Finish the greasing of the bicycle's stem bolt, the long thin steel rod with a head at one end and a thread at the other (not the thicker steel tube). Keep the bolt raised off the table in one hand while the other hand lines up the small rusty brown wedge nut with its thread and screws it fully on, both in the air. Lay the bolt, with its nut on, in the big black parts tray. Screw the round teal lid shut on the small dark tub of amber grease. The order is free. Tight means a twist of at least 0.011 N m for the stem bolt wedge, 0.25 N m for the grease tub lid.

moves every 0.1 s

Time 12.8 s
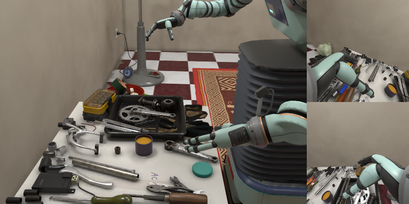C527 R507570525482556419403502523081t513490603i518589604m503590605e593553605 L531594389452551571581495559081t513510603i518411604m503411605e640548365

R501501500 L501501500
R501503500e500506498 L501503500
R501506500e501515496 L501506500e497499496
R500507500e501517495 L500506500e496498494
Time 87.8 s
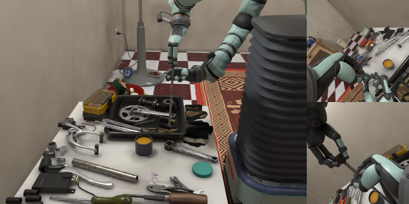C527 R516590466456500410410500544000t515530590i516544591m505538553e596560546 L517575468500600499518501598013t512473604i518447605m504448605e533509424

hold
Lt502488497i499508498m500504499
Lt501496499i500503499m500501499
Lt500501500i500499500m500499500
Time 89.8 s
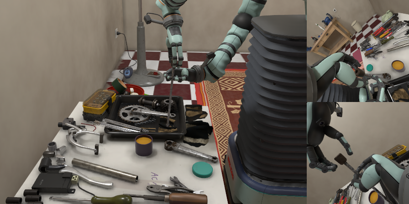C527 R516590467456500410410500544000t515530590i516544591m505538553e596560546 L518575468500600499466501594038t513486605i518436605m504436605e532505428

L502500499500448501500
L502500500500448501500
L501500500501447500500
L501500500501447500500
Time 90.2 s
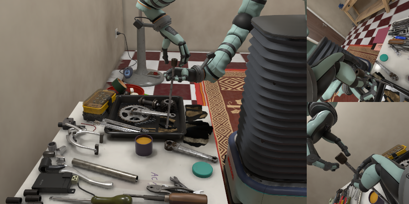C527 R516590467456500410410500544000t515530590i516544591m505538553e596560546 L518575468500600499408500540038t513486605i518436605m504436605e532504425

L502501500500448500500
L502501500501447500500
L501501500501447500500
L501500500501447500500e506499456
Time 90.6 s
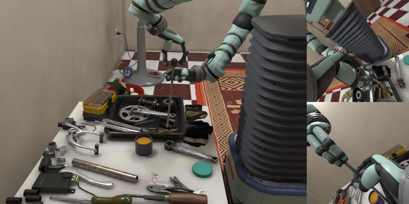C527 R516590466456500410410500544000t515530590i516544591m505538553e596560546 L518575468500600499408500461038t513486605i518436605m504436605e533505409

L501500500501447500500
L501501500501447501500
L501501500501447501500e511491461
L501500500501449501500
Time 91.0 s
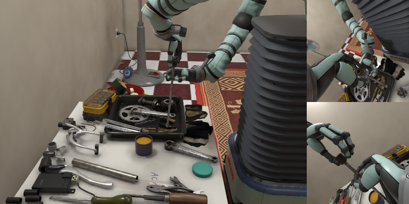C527 R516590466456500410410500544000t515530590i516544591m505538553e596560546 L518575469500600498466498406038t513486605i518436605m504436605e537502391

L501500500501455501500
L501500500501462501500
L503500501501465500500e502489493
L504500502501464500500e513522484
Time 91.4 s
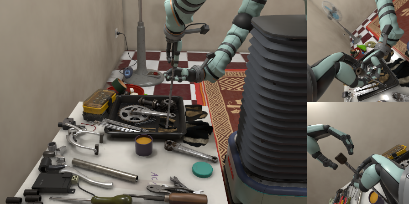C527 R516590466456500410410500544000t515530590i516544591m505538553e596560546 L518575469501600499524499403038t513486605i518436605m504436605e539495386

L502501501500460500500e519542483
L499501499500456501500
L499500500500451502500
L499500501500447502500
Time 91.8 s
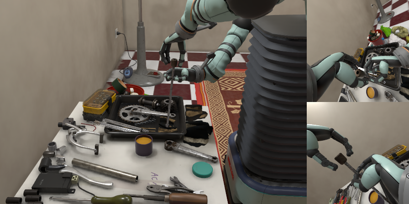C527 R516590466456500410410500544000t515530590i516544591m505538553e596560546 L518575469502600500581498441038t513486605i518436605m504436605e546512382

L499500500499446502500
L500500499499446502500e503536535
L500500500499446501500
L501500500498453501500
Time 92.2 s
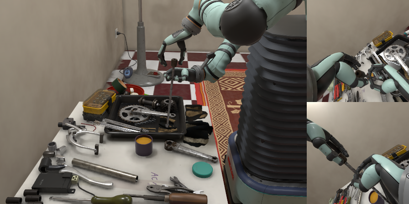C527 R516590466456500410410500544000t515530590i516544591m505538553e596560546 L517575469501600501598498518038t513486605i518436605m504436605e548529396

L502500500498466501500e509525533
Rt503510495i502493496 L502500500498475501500
L501501499498477501500
L500500504500479501500e538542537
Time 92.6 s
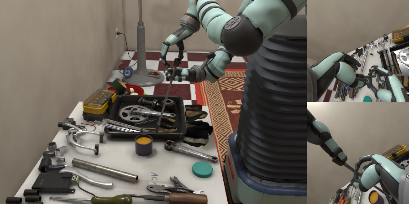C527 R516590466456500410410500544000t516530590i522544592m505538553e596560546 L517574469499600501584500555038t513486605i518435605m504436605e552539408

Ri497491494 L500499504500478501500e574560561
L502502496498474500500e575545570
L504504493497473499500e550517560
L503503497498483500500e524503536
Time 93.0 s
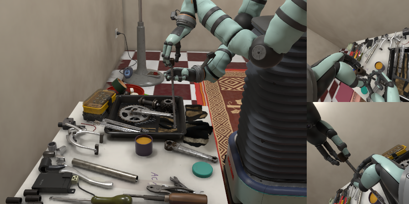C527 R516590467456500410410500544000t516531590i516545592m505538553e596560546 L517575468501600501558499581038t513486605i518435605m504436605e578556435

Rt502508496i501491495 L502502499498494501500
hold
L502501500
Ri499490493 L502501500500500500500
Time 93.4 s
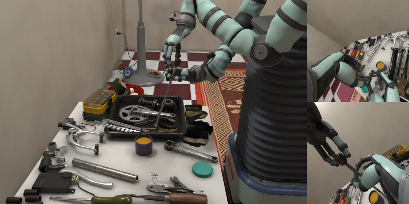C527 R516590466456500410410500544000t516531589i520545593m505538553e596560546 L517575468500600500556500583038t513486605i518435605m504436605e580556438

hold
L500501500t500495500i500504500m500504500
Li500505500m500505500
Ri502491494 L499501500t500494500i500505500
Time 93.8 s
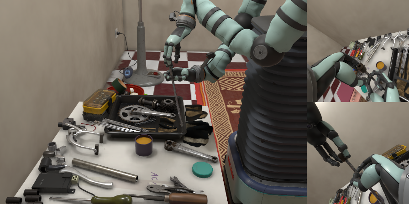C527 R516590467456500410410500544000t517531589i516545592m505538553e596560546 L517575468500600500556500583031t513482605i518439605m504439605e580556438

Lt500495500i500505500m500505500
L500501500t500495500i500505500m500505500
L500501500t500495500i500505500m500505500
Lt500495500i500505500m500505500
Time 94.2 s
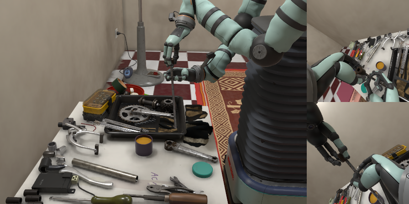C527 R516590467456500410410500544000t517531589i516545592m505538553e596560546 L517575468500600500556500583020t513477605i518445605m504445605e580556438

Lt500495500i500505500m500505500
Lt500499500i499500500m500505500
Lm500505500
L501501500500506500500m500505500
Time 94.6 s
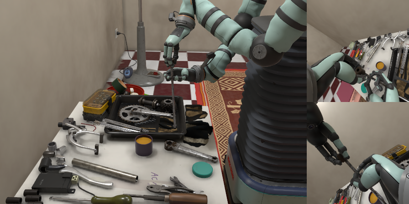C527 R516590467456500410410500544000t517531589i516545592m505538553e596560546 L517575468500600500557500582016t513476605i517445606m504450605e580556438

Rt500507497 L501501500500520500500t500497499i500502499m500501500
L500500500500535500500t500492498i500505499m500500499e477497448
L500500500500546500500t501488497i500507498m500501499
L501501500501552499500t501484495i500510497m500503498
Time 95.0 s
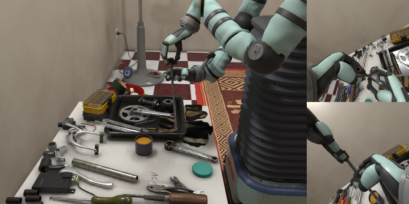C527 R516590467456500410410500544000t516531589i516545592m505538553e596560546 L516575469499600499592501538013t513474604i518446605m504451605e571554417

L501501500501553498500t502483494i500512496m500504498
L501500500501553498500m500504498
L502500500501554499500t502485495e475453447
L502500500501554499500i498513496
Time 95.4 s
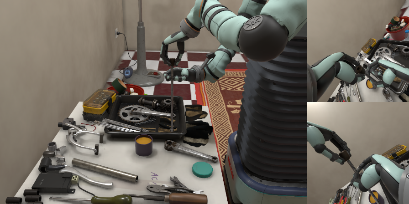C527 R516590466456500410410500544000t516530589i516545592m505538553e596560546 L517576469500600498591499459010t512472604i519446605m503453604e557535390

L502500499501554499500
Ri502490493 L502500499501554499500
L501500499501554499500
L500499499501553499500
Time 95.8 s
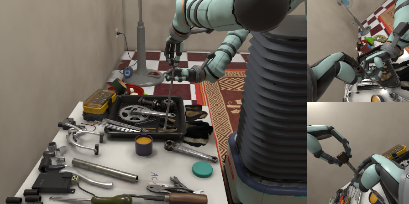C527 R516590466456500410410500544000t515530590i516544592m505538553e596561546 L518576469500600498533498405010t512472604i517446606m503454604e550518380

L499499499501552499500
L499499500501553499500t503485495m500501500
L500499501501554499500
L501499501501554499500
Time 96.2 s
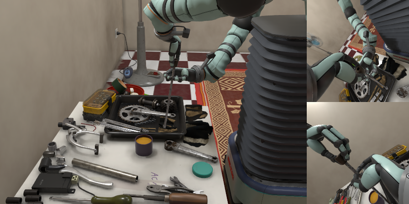C527 R516590466456500410410500544000t515529590i516544591m505538553e596561546 L518576468499600499454499411010t513472604i517445606m503453604e542513388

L501499500500554499500
L501499500500554499500
L501500500500554499500
L500500500500554500500
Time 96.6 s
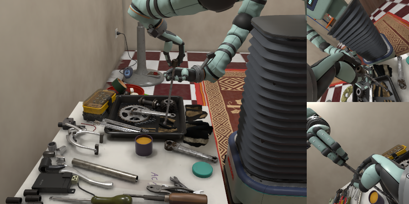C527 R516590466456500410410500544000t515529590i516544591m505538553e596561546 L518576468501600501404501473010t513472604i517445606m503453604e536513406

L500499500499554501500
L500499500499554501500
L500499500499553500500
L500500500499553500500e498491527
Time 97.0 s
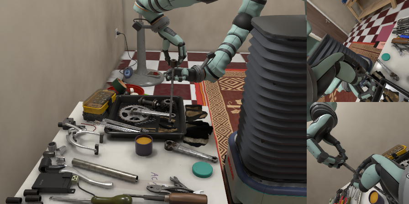C527 R516590466456500410410500544000t515529590i516544591m505538553e596561546 L517575468500600500414500551010t513472604i517445606m503453604e534511422

L500500501500554500500
L499499501500554501500e500495511
L499500500500554501500e499494504
L500500500499551500500e498493499
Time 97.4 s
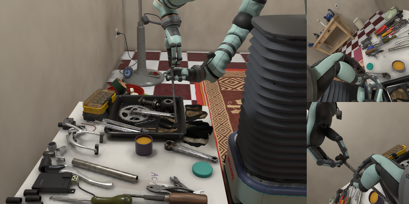C527 R516590467456500410410500544000t516529590i516544591m505538553e596560546 L517575468500600500479500598010t513472604i517445606m503453604e533508427

L500500500499544500500
L500500500500533500500
L501500500500516500500
Lt501486496i500515495
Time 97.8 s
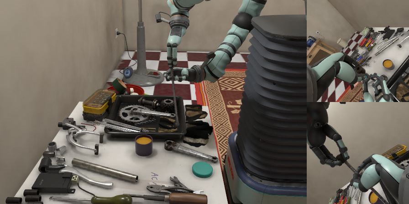C527 R516590466456500410410500544000t516529590i516544591m505538553e596560546 L517575468500600499518500598010t513472604i517445606m503453604e533510424

hold
hold
hold
Le503508497
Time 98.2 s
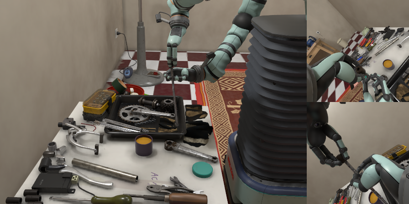C527 R516590466456500410410500544000t516529590i516544591m505538553e596560546 L517575468500600499518501598011t512473605i518446606m503453604e533510424

Le506516496
Lt503486496i499512496m501500500e506517496
Lt501494498i499506498
Lt500501500i500499500m499500500
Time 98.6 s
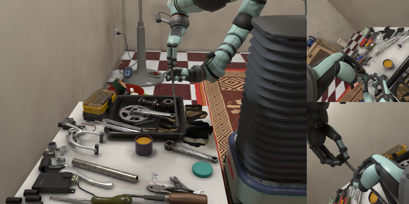C527 R516590466456500410410500544000t516529590i516544591m505538553e596561546 L517575468501600500517500598012t512473605i518446606m504453604e536516422

Li500499500m499499500
Lt500501500i500498500m499498500
Lt500502500i500498500m500497500
Lt500504500i500496500m500495500
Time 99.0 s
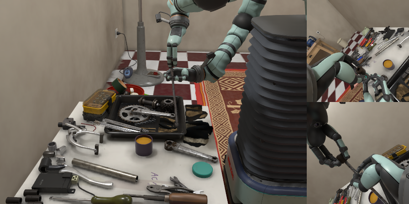C527 R516590467456500410410500544000t516529590i516544591m505538553e596560546 L517575468500600499517501598016t512476605i518443606m503451604e535516422

Lt501509500i500492500m500488501
Lt501510500i500491500m501486501
Li499495500
Lm501494500
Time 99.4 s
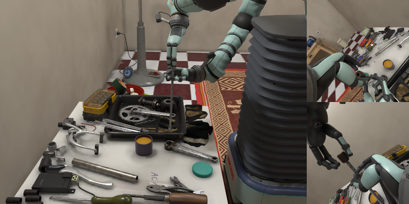C527 R516590467456500410410500544000t516529590i516544591m505538553e596560546 L517575468500600499517501598037t512485605i518435606m503437605e535516422

hold
hold
Rt500509496i502492495
hold
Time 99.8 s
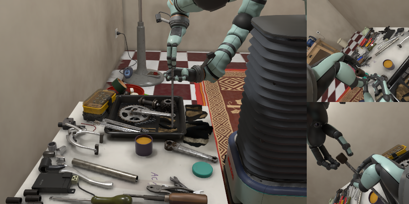C527 R516590467456500410410500544000t515529590i516544591m505538553e596560546 L517575468500600499517501598038t512486605i517435606m504436605e535516422

hold
hold
L501500500500489500500
L501500500500473500500
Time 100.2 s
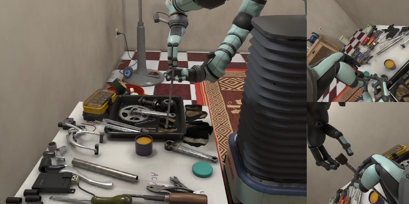C527 R516590466456500410410500544000t514529590i516544591m505538553e596560546 L517575468500600500505500600038t512486605i517435606m504436605e535514423

L501500500500460500500
L501500499500452501500
L502500499500448501500
L502500500500448500500
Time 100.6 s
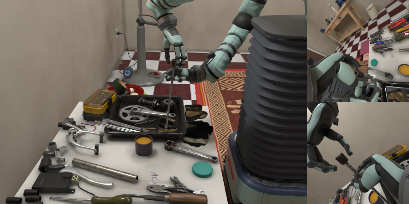C527 R516590467456500410410500544000t514529590i516544591m505538553e596560546 L517575468500600499436500577038t512486605i517435606m504436605e533509427

L501500500501448500500
L501500500501447500500
L502501500500447500500
L502501500500447500500
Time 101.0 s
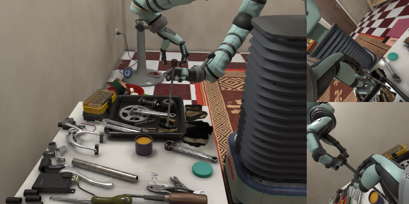C527 R516590467456500410410500544000t514529590i516544591m505538553e596560546 L518575468500600499400500507038t512486605i517435606m504436605e533509419

L502501500501447500500
L501501500501448500500
L501501500501447500500
L501501499501447501500
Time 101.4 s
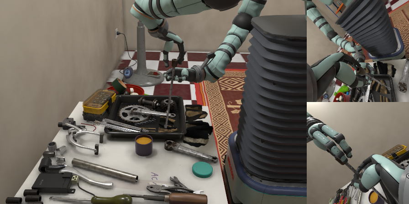C527 R516590466456500410410500544000t514529590i516544591m505538553e596560546 L518575469500600498427499432038t512486605i517435606m504436605e537512401

L501500499501447501500
L500500500501447501500
L500501500500449501500
L501501500500451501500
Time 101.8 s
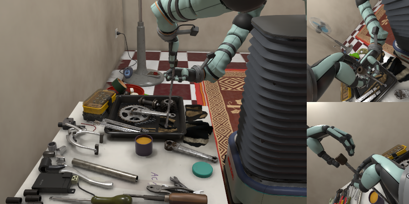C527 R516590466456500410410500544000t514529590i516544591m505538553e596560546 L517575468501600497498497400038t512486605i517435606m504436605e543510385

L503501501501451501500e514507482
L503501501501450501500e520528488
L501500501501448502500
L499499501500446502500
